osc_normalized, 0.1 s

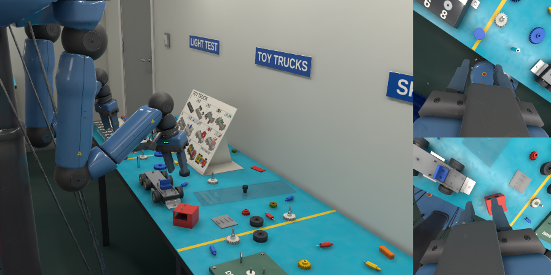R 345 -221 160, 24 1 -97, 54 -83 13, 36. L 332 302 164, 22 9 -97, 28 -96 -3, 50. Base. Camera -272 -1304 668, 53 79 -31, 83 -55 1

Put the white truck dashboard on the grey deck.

[0.000, 0.000, 0.000, 0.000, 0.000, 0.000, 0.24, 0.000, 0.000, 0.000, 0.000, 0.000, 0.000, -0.07, 0.040, 0.146, -0.067]
